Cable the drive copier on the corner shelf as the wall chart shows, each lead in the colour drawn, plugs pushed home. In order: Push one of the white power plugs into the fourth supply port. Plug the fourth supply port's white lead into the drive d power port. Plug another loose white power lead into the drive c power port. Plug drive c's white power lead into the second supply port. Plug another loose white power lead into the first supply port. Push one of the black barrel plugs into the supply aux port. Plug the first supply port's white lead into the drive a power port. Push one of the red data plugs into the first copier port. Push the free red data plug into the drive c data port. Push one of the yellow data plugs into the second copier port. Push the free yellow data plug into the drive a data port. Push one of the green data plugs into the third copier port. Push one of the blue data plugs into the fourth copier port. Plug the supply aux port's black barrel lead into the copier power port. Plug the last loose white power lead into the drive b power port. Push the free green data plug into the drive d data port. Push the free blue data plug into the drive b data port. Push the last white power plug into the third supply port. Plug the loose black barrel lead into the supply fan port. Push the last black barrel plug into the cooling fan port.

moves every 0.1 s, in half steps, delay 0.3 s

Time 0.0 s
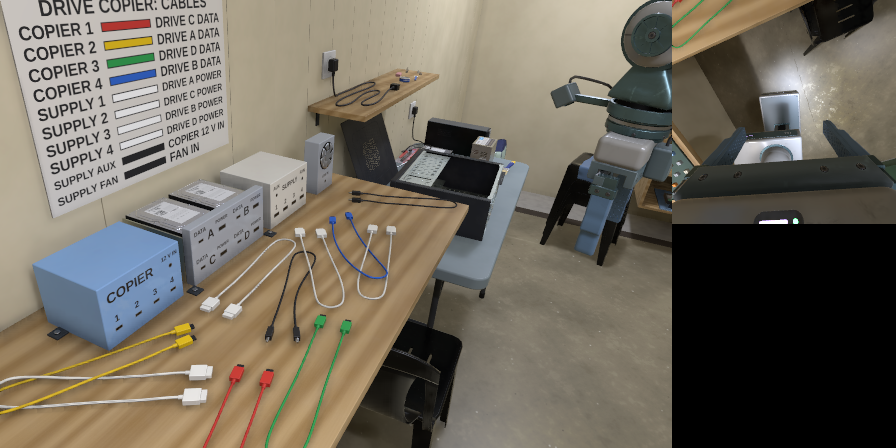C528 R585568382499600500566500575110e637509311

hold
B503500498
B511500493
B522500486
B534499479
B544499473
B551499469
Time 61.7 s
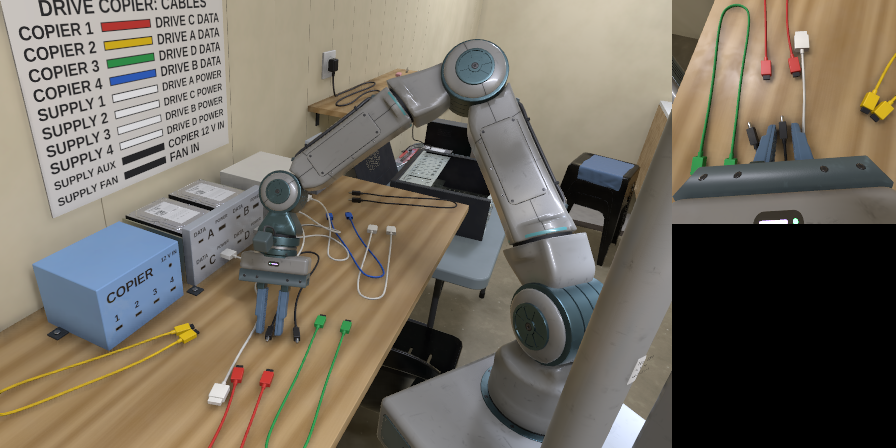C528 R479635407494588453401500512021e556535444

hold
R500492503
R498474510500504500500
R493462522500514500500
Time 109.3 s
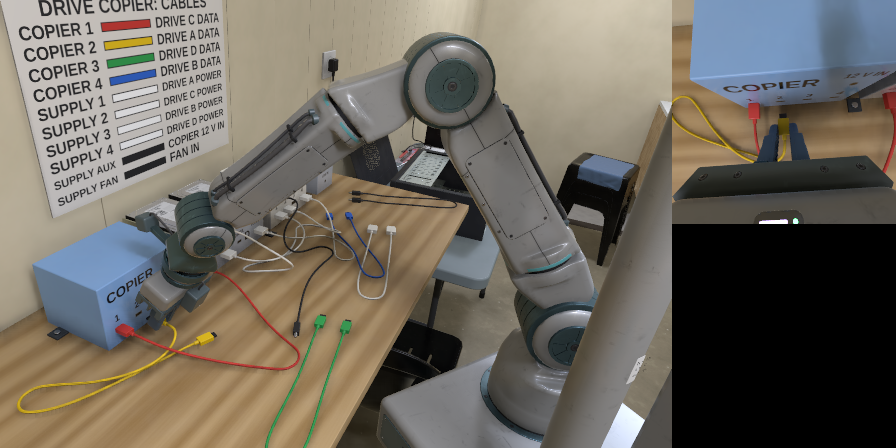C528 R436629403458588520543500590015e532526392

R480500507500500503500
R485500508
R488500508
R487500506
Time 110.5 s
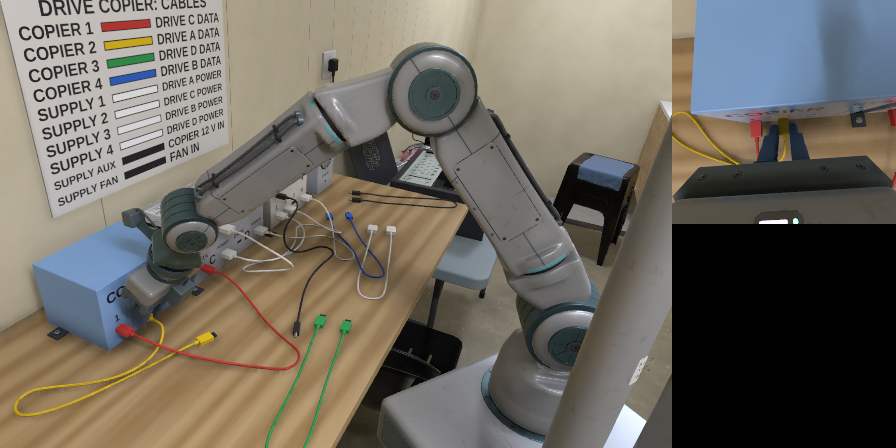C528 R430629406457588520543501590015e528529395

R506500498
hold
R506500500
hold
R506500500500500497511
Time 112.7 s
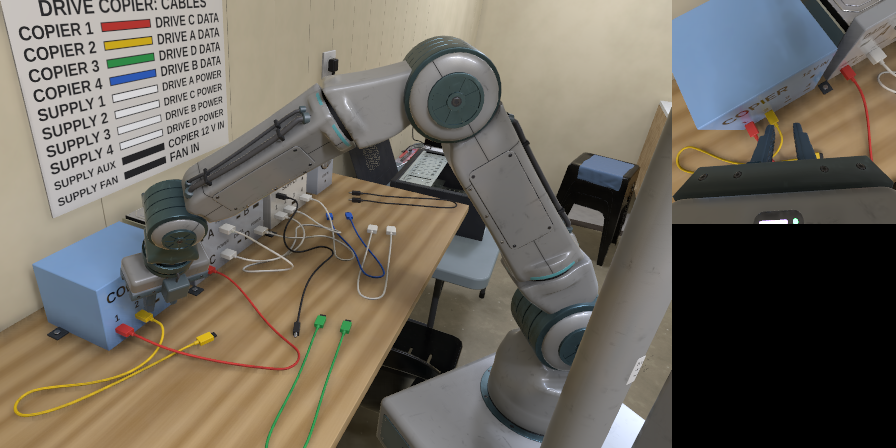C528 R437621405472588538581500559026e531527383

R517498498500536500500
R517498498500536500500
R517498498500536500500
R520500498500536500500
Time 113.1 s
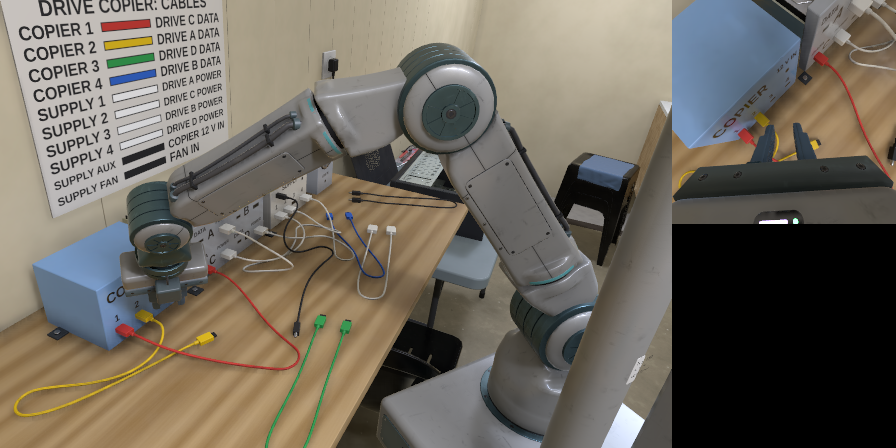C528 R440620405483588544594501535026e529529379

R520500498500536500500
R519500497500536500500
R516500497500536500500
R514502498499536499500
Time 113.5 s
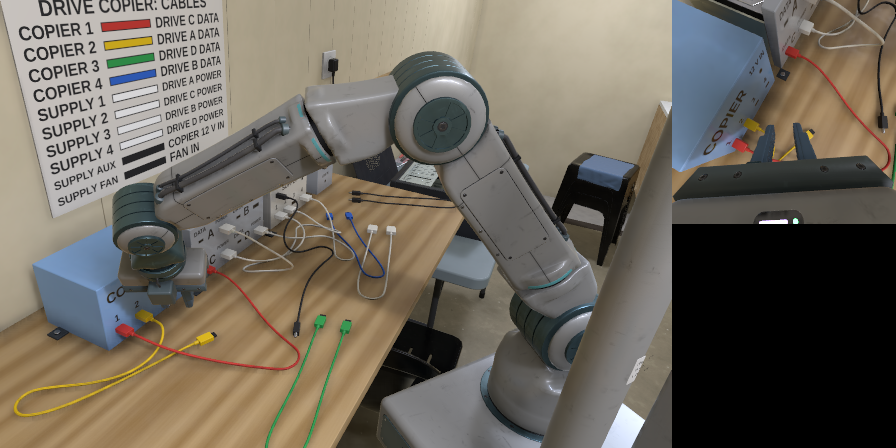C528 R444620404496588547600501508026e527531377

R514502498499536499500
R514502498500536500500
R513504497500536500500
R514504495500536500500
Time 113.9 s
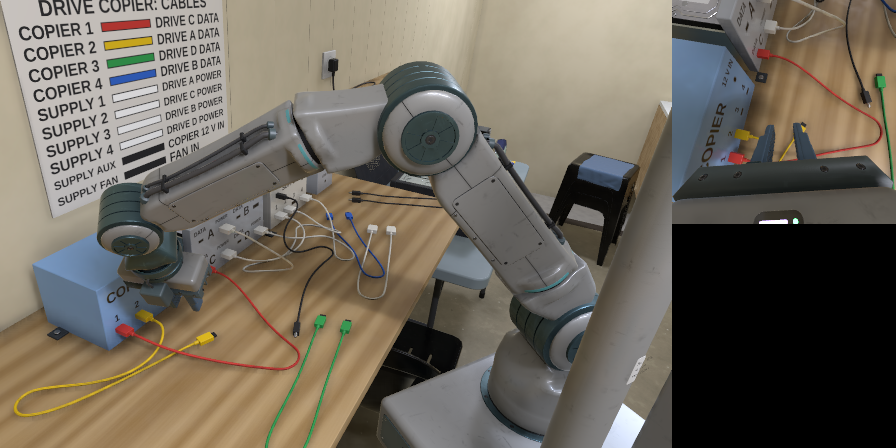C528 R448620404509588546598500480026e524533375

R516506497500536500500
R516508497500536500500
R513512497500536500500
R510514496500534500500
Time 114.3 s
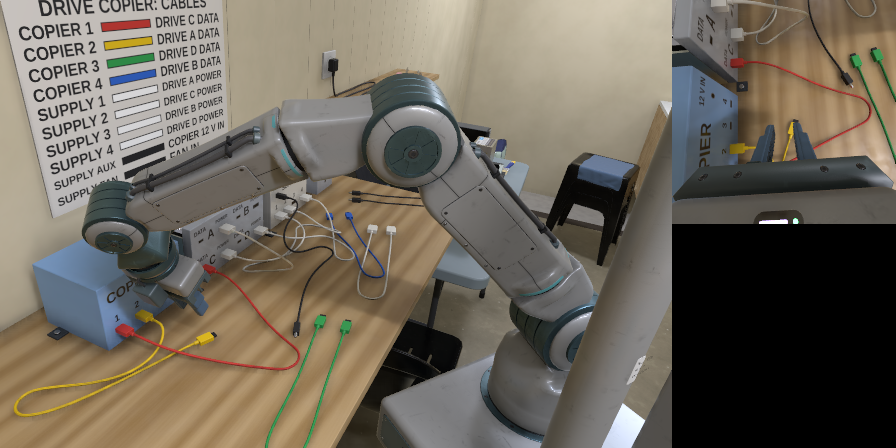C528 R451621403521588542589500454026e520537375

R507514496500532500500
R504508499500520500500
hold
hold
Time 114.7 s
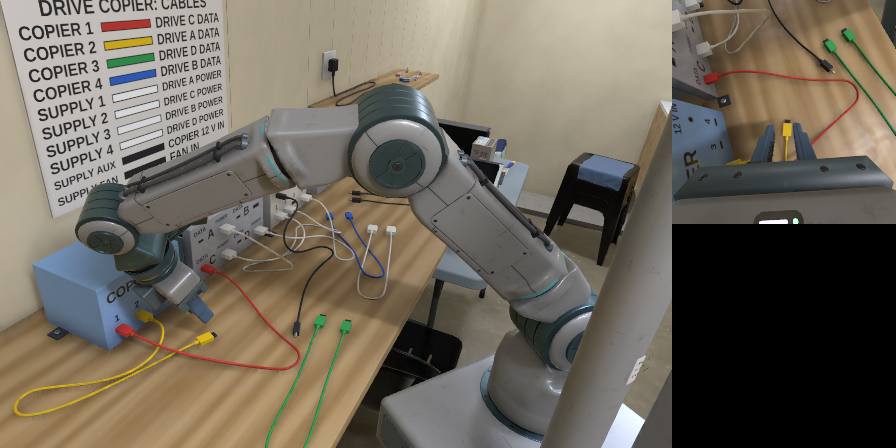C528 R454624402532588534572500430026e516541375

hold
R499516499500502500500
R500534497e487512506
R500540497500502500500
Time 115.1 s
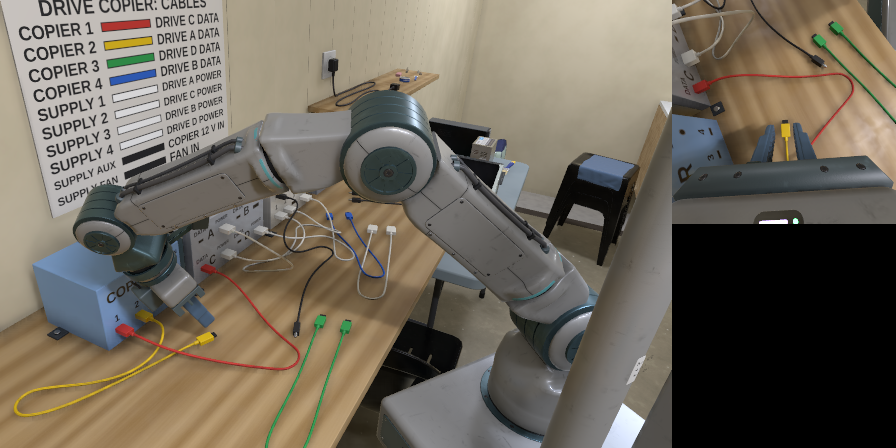C528 R454624402534588532567500426026e516541375

R499536499500502500500
R499530499
R499526499
R500516500
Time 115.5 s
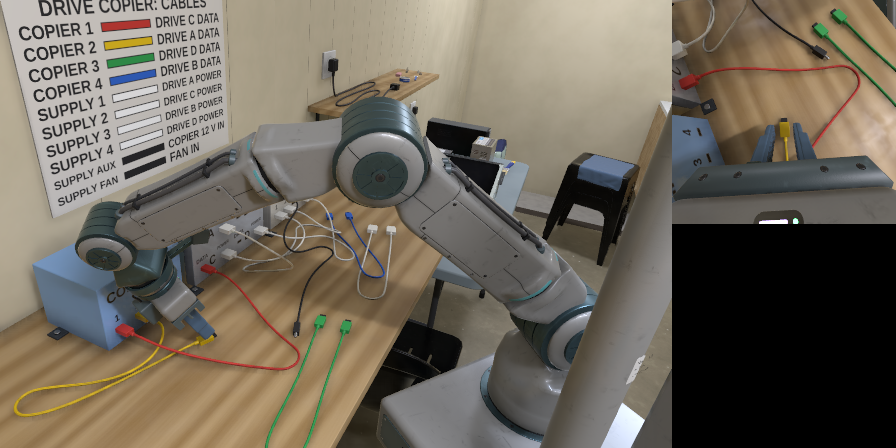C528 R454632401535588531566500425026e513544376

hold
hold
R501502501500500500474
hold
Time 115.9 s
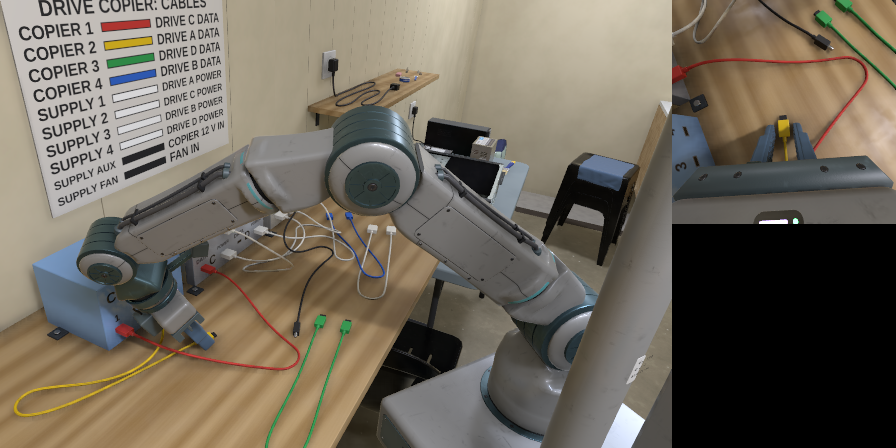C528 R454635401535588531566500425026e512546376

hold
hold
R501498501
R505484506500498500500
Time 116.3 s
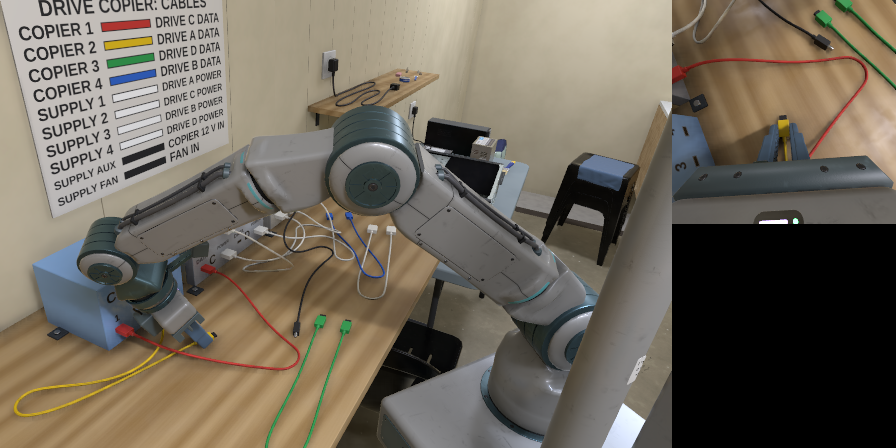C528 R454635401535588531566500425015e512546376

R511468512500492500500
R515468516500480500500
R514478522500468500500
R517486525500464500500
R520486528500462500500
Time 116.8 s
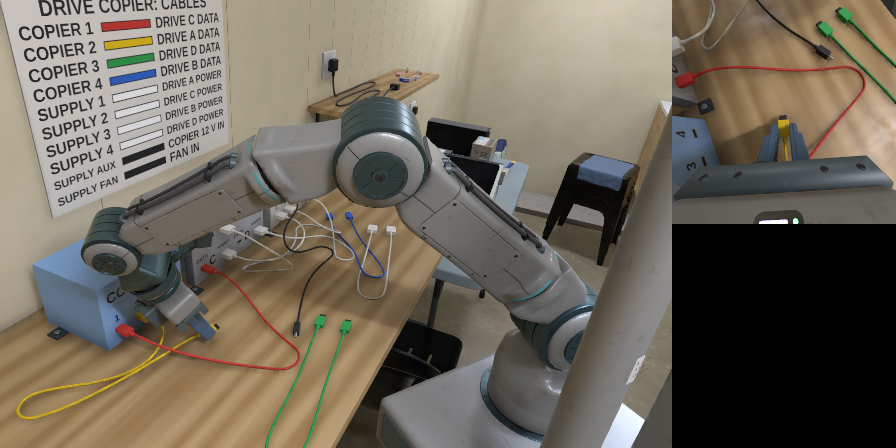C528 R455631403534588533569500428015e514543376

R520484528500462500500
R520482528500464500500
R520484528500464500500
R518484527500464500500
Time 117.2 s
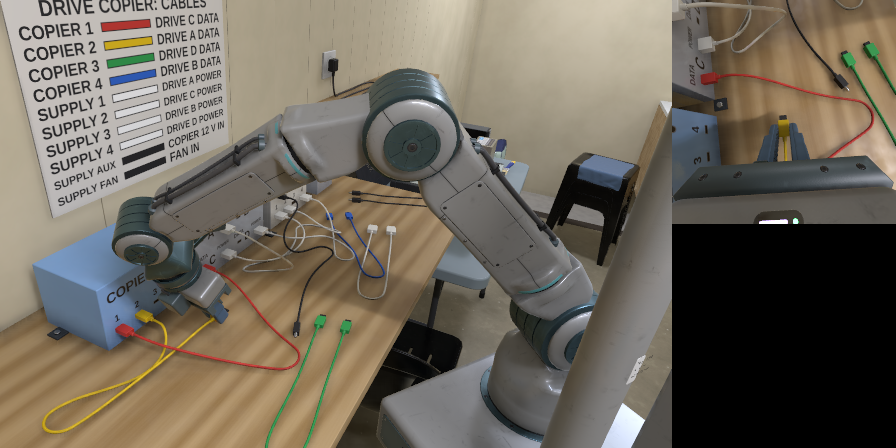C528 R459628409522588541588500453015e523533377

R517484525500464500500
R514486525500462500500
R514486525500462500500
R514484525500464500500
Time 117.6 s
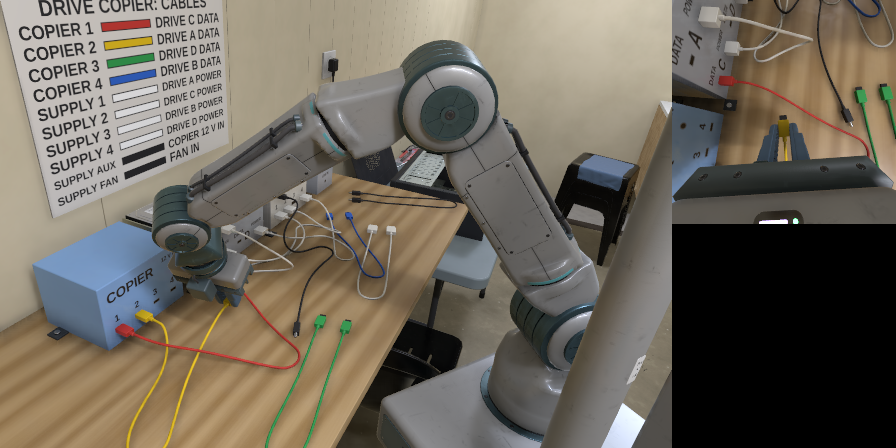C528 R463625415511588546597500475015e530528379

R513484526500464500500
R512482529500464500500
R511480533500464500500
R511480536500464500500
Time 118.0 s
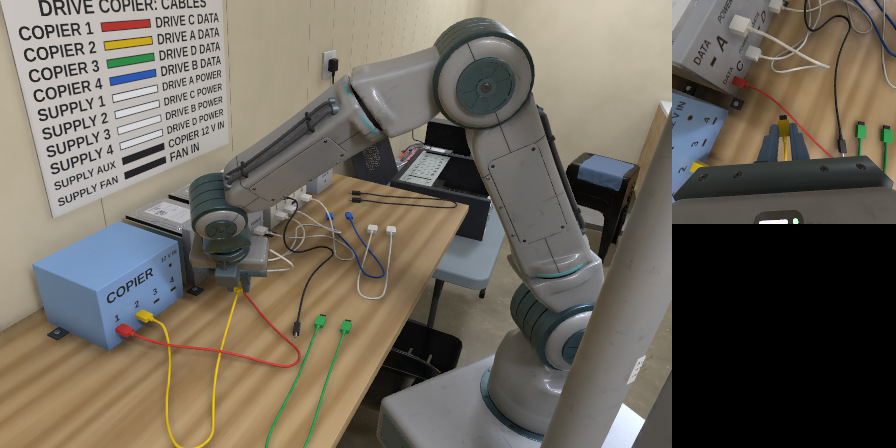C528 R466621421496588547600500507015e541521383

R505482536500462500500
R497482532500462500500
R491484529500464500500
R487488525500464500500
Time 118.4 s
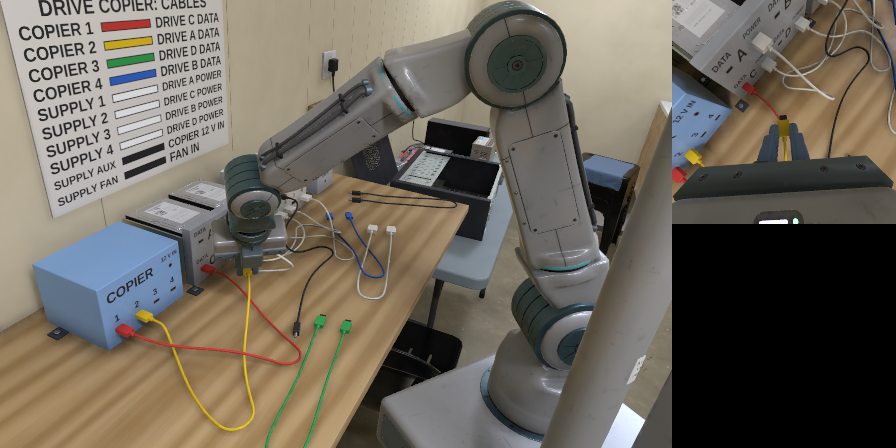C528 R468617427485588545595500531015e547517386

R483492523500464500500
R479494521500462500500
R473496521500462500500
R471498518500464500500
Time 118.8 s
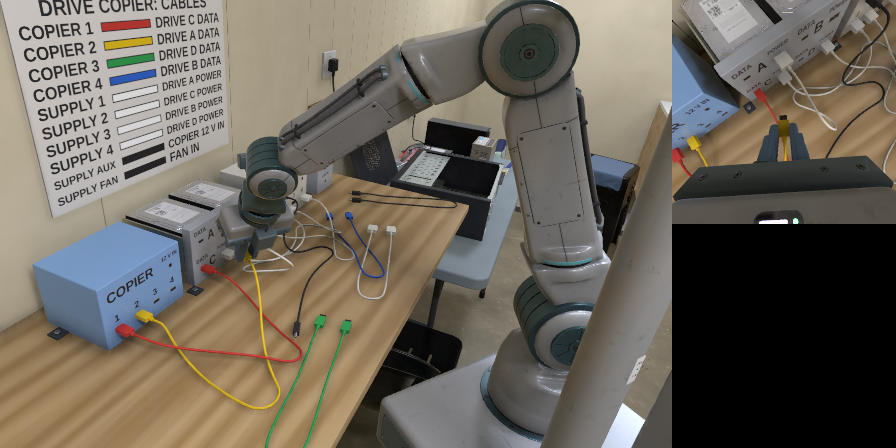C528 R465614433473588539583500556015e552515391

R466502516500464500500
R465502515500462500500
R467502514499464501500
R472502511499470501500
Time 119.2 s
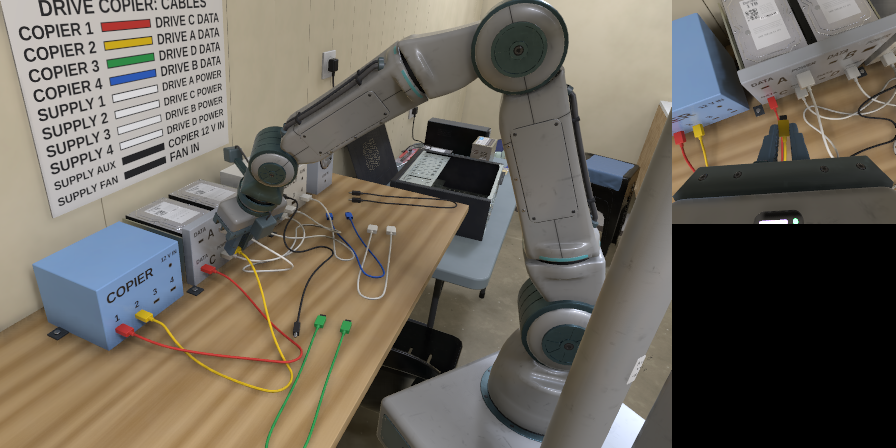C528 R459614437464588531564500576015e552516396

R484500506501482501500
hold
hold
hold
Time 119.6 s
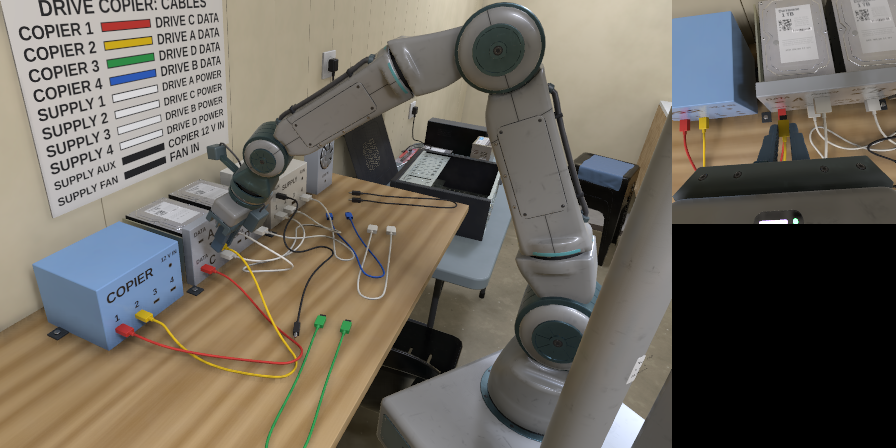C528 R453614440457588521544500590015e550518404

R490500504
R481500506
R481500506
R484500506
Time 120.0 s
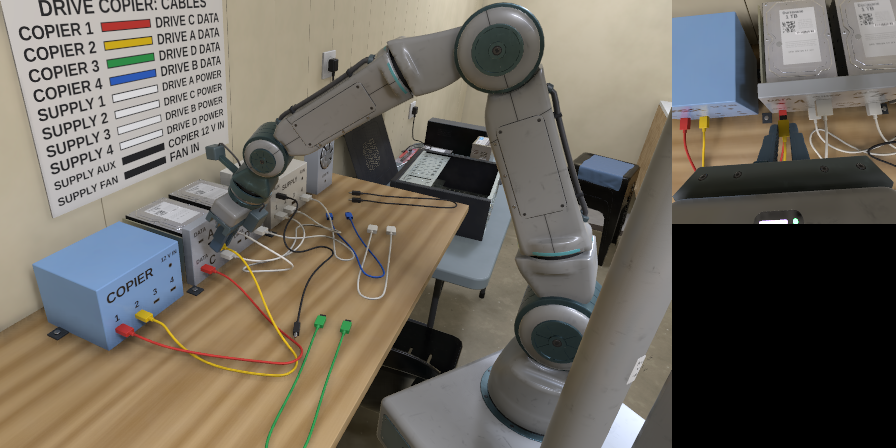C528 R452614440457588521543500590015e550518405

R487498506500500503500
R488500508
R488498508
R485498508
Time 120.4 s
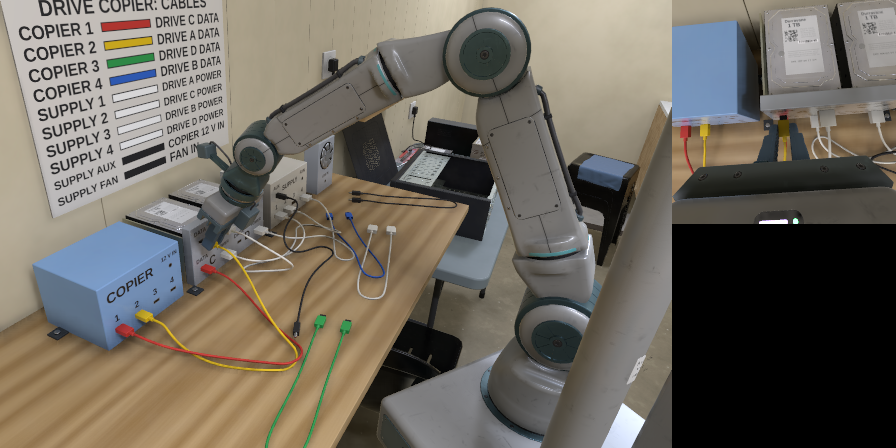C528 R448614441457588521543500590015e547520406

R483498507501500501500
R481498509
hold
hold
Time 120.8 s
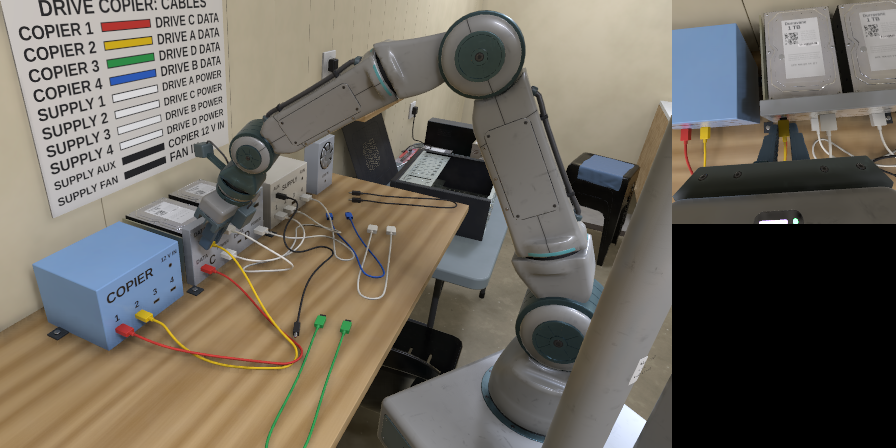C528 R447614442457588520544500590015e546520407

R497498503
R504500499
R506498498
hold
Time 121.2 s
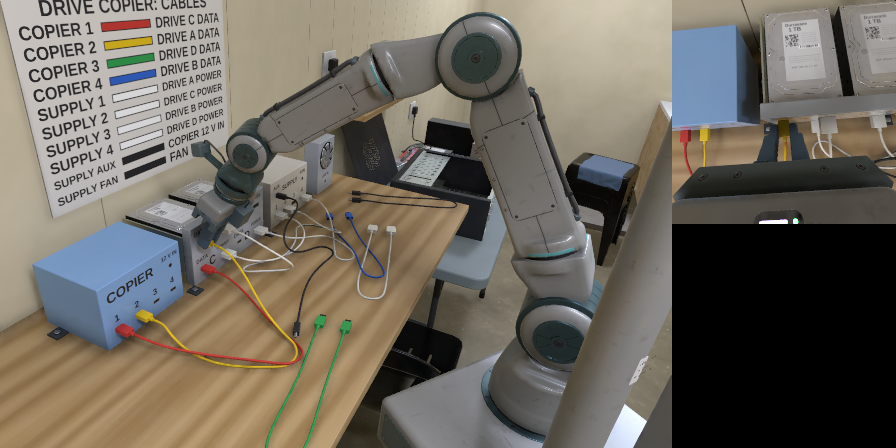C528 R446614442458588520543500590015e545521407

hold
R504498499500500500511
hold
hold
hold
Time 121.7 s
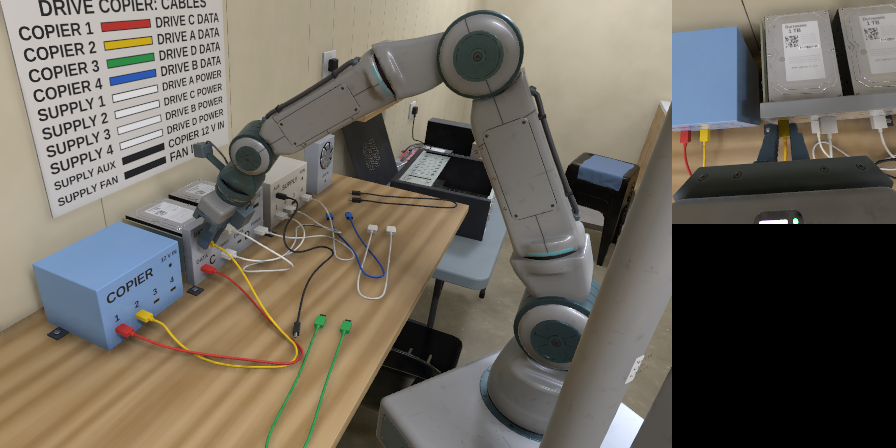C528 R447614442456587521543500590015e546520407

R506490498499504499500
R517470493500508500500
R531462486500514500500
R544470480500522500500
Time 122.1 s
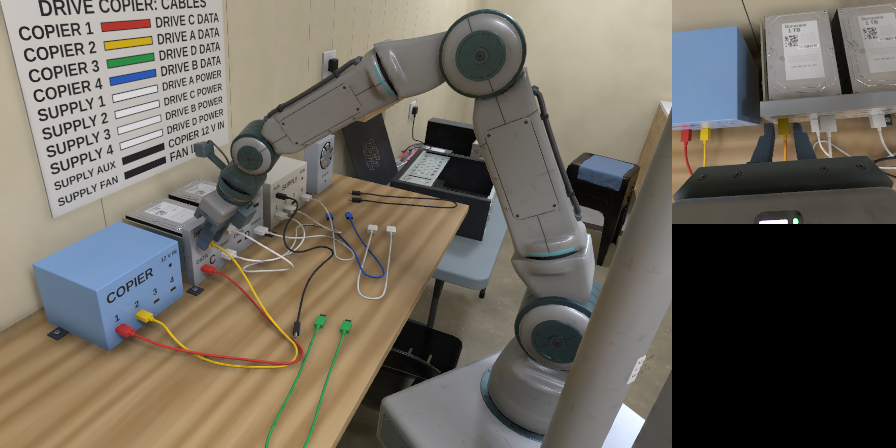C528 R447614442456587521543500590026e546520407

R545486479500530500500
R541498483501534499500
R539506484500538497500
R544512480499538499500
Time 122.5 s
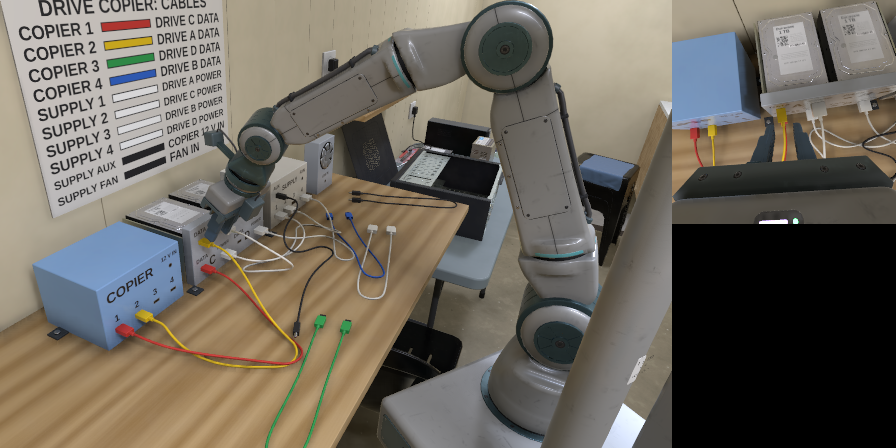C528 R454607439459587526555501583026e554516399

R550514478500538500500
R555514475500538500500
R556516472500538500500
R556516472500538500500
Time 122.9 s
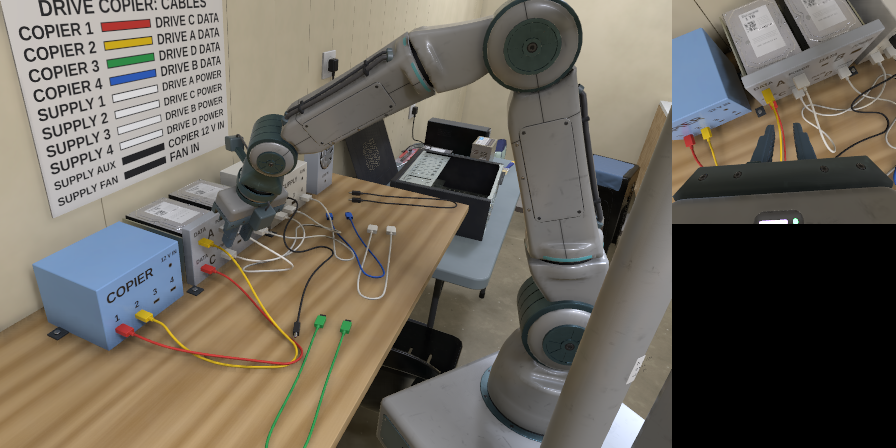C528 R464609435468588536576500565026e557514392

R556518472499540499500
R556516472499540499500
R556516472500538500500
R556516472500538500500
